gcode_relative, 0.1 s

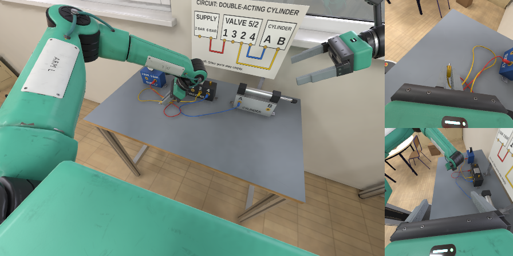R 590 -126 343, -5 82 -57, 100 4 -4, 110. L 589 320 96, -24 65 -72, 94 34 0, 11. Base. Camera 128 25 570, 58 20 -79, 33 -95 0

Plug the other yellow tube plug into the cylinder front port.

T1 G91 G1 X0.0 Y-0.4 Z0.0
T2 G91 G1 X2.9 Y-23.8 Z0.9 A0.0 B-0.1 C-6.5 S0.0
